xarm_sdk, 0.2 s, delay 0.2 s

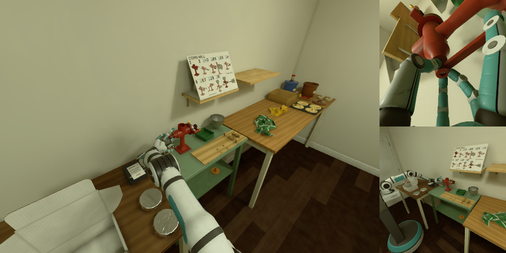R 860 -228 153, 44 -90 2, 89 44 9, 19, tips 0 -18 145, 96 -31 142, 10 14 146, -10 15 145, -90 -29 145. Base. Head -32 32. Camera 20 138 820, 71 -45 -53, -54 -84 0
arm.set_servo_cartesian([859.8, -227.6, 153.0, 76.2, 84.4, 12.5])
arm.set_gripper_position(101)
arm.move_thumb(0.0, -17.6, 145.3)
arm.move_index(95.5, -31.2, 142.2)
arm.move_middle(9.7, 14.0, 145.7)
arm.move_ring(-9.7, 14.8, 145.4)
arm.move_little(-90.3, -29.5, 144.7)
base.move(0.0, 0.0, 0.0)
head.move(-32.4, 32.2)

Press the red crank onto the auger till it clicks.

arm.set_servo_cartesian([861.3, -229.3, 154.3, 106.5, 79.5, 37.1])
arm.set_gripper_position(21)
arm.move_thumb(0.0, 11.1, 123.6)
arm.move_index(92.6, -30.2, 144.3)
arm.move_middle(-4.8, -8.9, 127.3)
arm.move_ring(3.3, -9.0, 126.6)
arm.move_little(-90.0, -29.4, 144.8)
base.move(0.0, -0.1, 0.0)
